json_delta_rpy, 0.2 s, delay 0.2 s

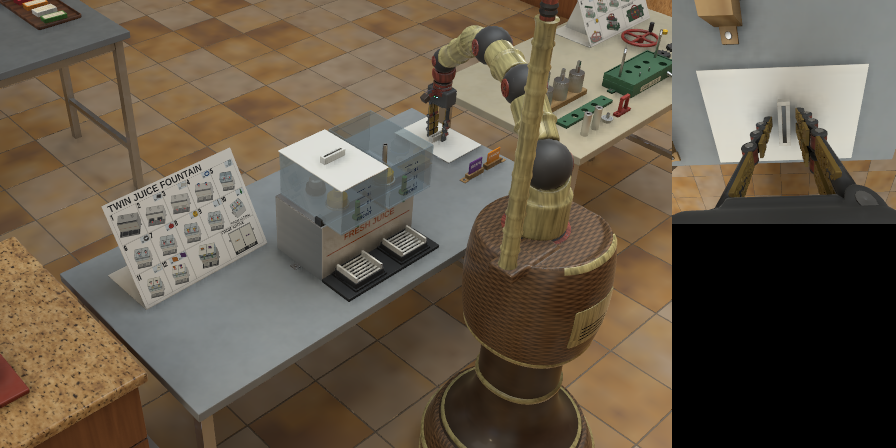R 713 -371 34, 1 -1 -100, 100 2 1, 38. Base. Camera -982 1626 1616, 59 -53 -61, -66 -75 1

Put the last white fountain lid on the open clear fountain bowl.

{"arm": {"grip": 0.07}}
